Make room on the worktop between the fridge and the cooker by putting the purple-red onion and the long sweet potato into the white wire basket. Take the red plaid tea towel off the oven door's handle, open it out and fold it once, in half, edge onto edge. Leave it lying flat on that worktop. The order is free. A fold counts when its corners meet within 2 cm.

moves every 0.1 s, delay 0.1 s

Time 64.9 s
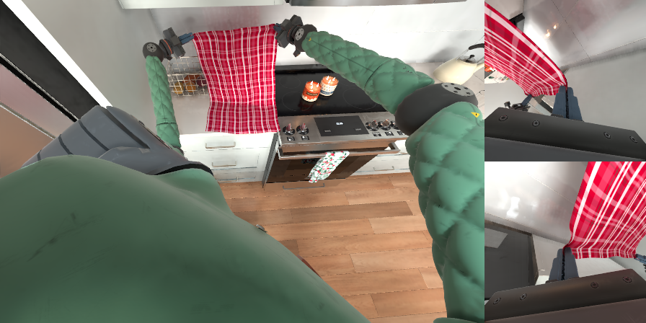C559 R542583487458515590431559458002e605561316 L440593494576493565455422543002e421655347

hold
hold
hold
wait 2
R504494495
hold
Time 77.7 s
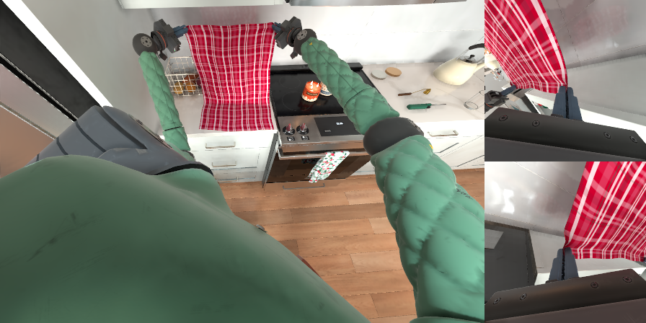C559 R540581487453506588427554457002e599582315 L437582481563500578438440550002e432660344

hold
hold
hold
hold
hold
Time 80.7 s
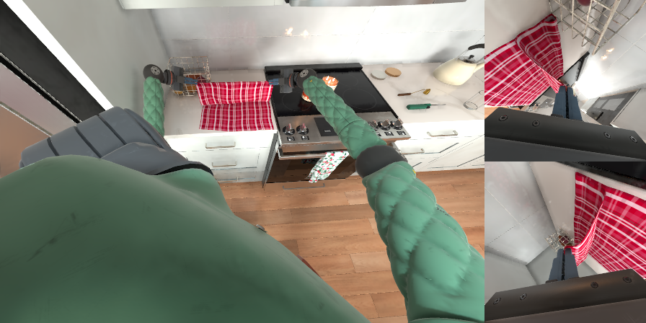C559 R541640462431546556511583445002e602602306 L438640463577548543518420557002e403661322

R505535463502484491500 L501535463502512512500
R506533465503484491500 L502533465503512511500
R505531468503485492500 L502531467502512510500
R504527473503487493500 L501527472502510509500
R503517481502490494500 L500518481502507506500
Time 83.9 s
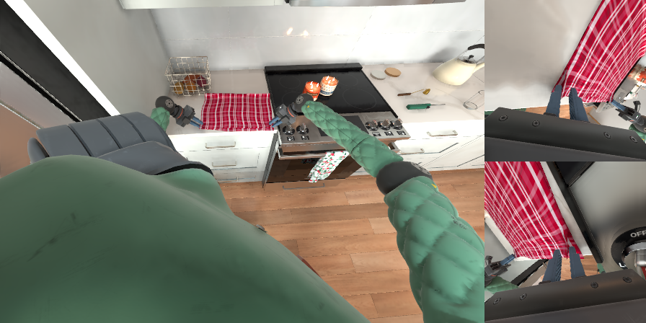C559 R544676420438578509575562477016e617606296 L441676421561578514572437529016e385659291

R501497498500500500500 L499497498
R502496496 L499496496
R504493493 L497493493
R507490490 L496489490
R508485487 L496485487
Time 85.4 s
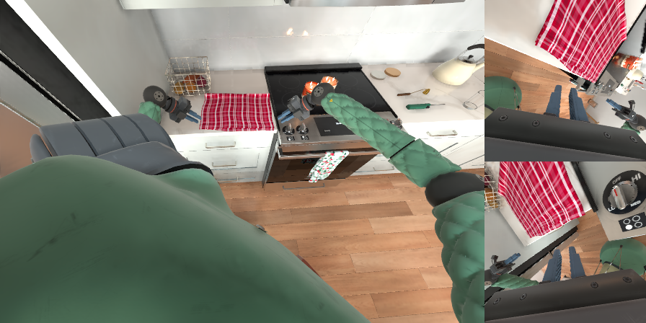C559 R550648403435576510572565476016e639597283 L447649404563576517570435530016e381658283

R500496498 L501496498
hold
hold
hold
hold
hold
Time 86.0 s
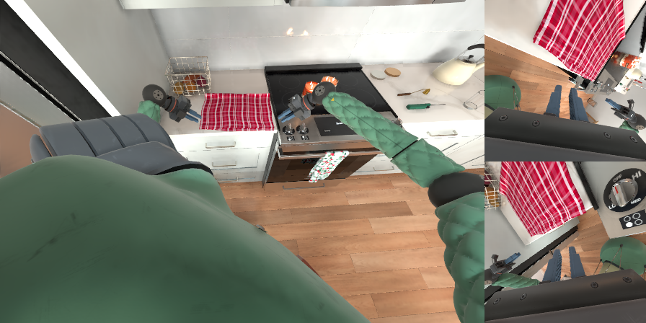C559 R550647402435575509572565476016e640597282 L447648403564575516569435530016e381658283

R501499497 L500498497
hold
hold
hold
hold
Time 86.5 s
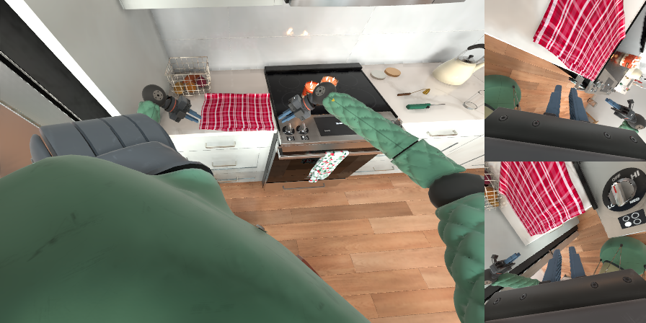C559 R550647402435575509572565476016e640597282 L447648403564575516569435530016e381658283

hold
R500498498
hold
hold
hold
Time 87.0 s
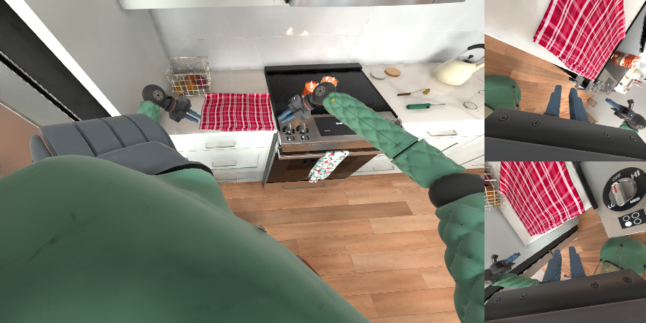C559 R550647402435575509572565476016e640597282 L447648403564575516569435530016e381658283

done
